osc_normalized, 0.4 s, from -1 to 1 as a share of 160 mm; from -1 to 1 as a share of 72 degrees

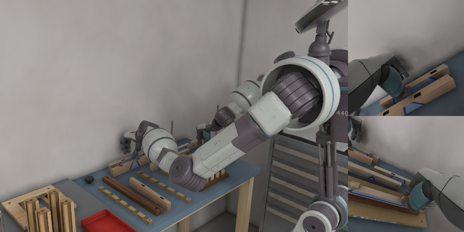R 660 -151 93, 12 -2 -99, 96 -24 12, 0, tips 20 44 153, 25 70 155, 9 56 79. L 898 154 66, 26 0 -97, -97 2 -26, 30, tips 21 -33 153, 30 -84 154, 6 -83 154. Base. Camera -467 1262 894, 65 -68 -33, -72 -70 3

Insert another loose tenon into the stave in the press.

[-0.003, 0.001, 0.121, 0.000, 0.000, 0.000, 0.89, 0.005, -0.043, 0.001, -0.007, 0.053, 0.001, 0.000, -0.007, 0.028, 0.000, 0.000, 0.000, 0.000, 0.000, 0.000, 0.49, 0.000, 0.000, 0.000, 0.000, 0.000, 0.000, 0.000, 0.000, 0.000, 0.000, 0.000, 0.000]
